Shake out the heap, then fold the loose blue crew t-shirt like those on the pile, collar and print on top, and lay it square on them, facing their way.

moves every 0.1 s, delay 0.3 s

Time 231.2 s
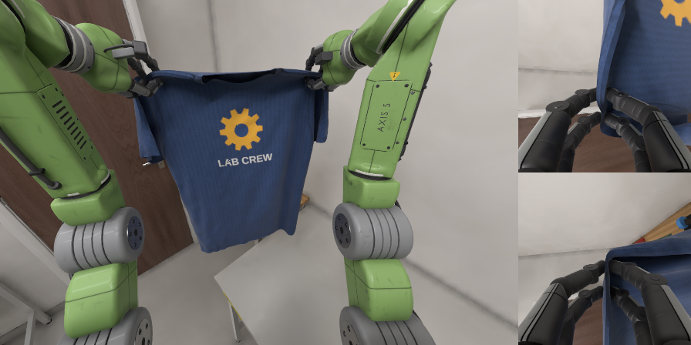C532 R537510386483530594507595471000t518497647i518510647m482505647r482494645e549565304 L441510362509531595508594468000t519506648i518491648m482491649r482506647e437567300 E500532

R508507523502504497500 L516506502500497498500
R508508523502504497500 L516507502500497498500
R507508523502504497500 L516507502500498498500
R507507523501504497500 L516508502499498498500
R506508523501503497500 L516508503499498497500
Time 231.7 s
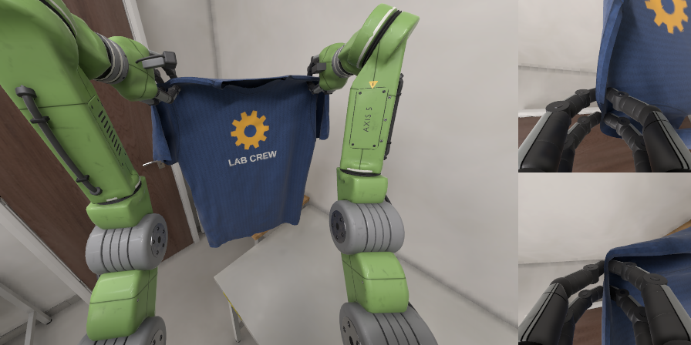C532 R542514399491528595511596473000t518497647i518510647m482505647r482494645e549566308 L450514364506531595512594469000t519506648i518491648m482491649r482506647e447571301 E500532

R506509523501502497500 L516508502499498497500
R506509523502502497500 L516509502499499497500
R505510523502502496500 L517510502499499497500
R504511523501502496500 L517511502500499496500
R504512523501503497500 L517512502500498496500
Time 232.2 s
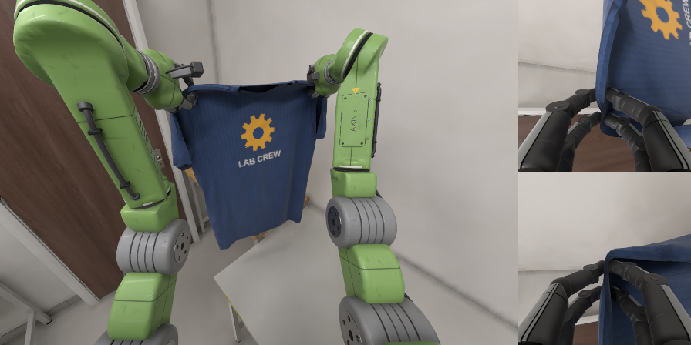C532 R545519413497528596514595473000t518498647i518510647m482505647r482494645e548567312 L458519366504532595518593468000t519506648i518491648m482491649r482506647e456575302 E500532

R504512522502503497500 L517512502499498496500
R503513522502502497500 L517512502499499497500
R503512523501502496500 L518512502499499497500
R502514523501502496500 L518514502499498496500
R502513522502502497500 L517513502499498496500e515513502
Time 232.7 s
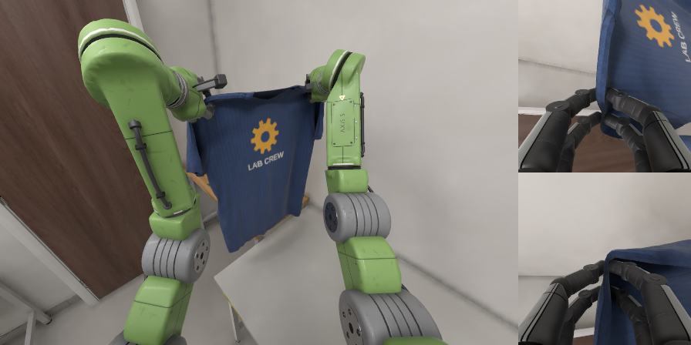C532 R548525426503526597519595474000t518498647i518510647m482505647r482494645e548567315 L467525369504533594525591467000t519506648i518491648m482491649r482506647e464581302 E500532

R501511518502502498500 L514511502e512512503
R501507512501502498500 L510507500500500498500
R500503505 L504504498
L500500497
hold
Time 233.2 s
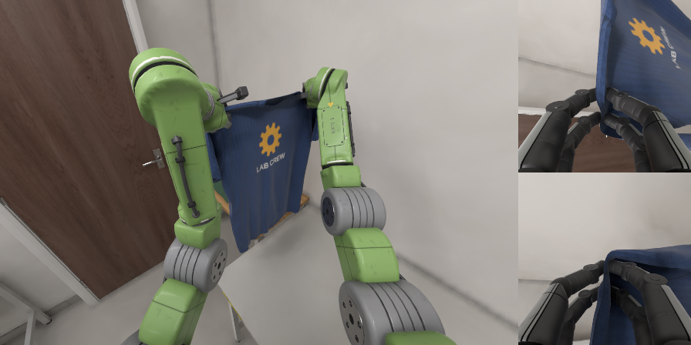C532 R548531437507525597523594475000t518498647i518510647m482505647r482494645e547566317 L475531371503534594530589466000t519506648i518491648m482491649r482506647e471586302 E500532

hold
L499499498500500500500
E492510
E475534
L499498497 E454561
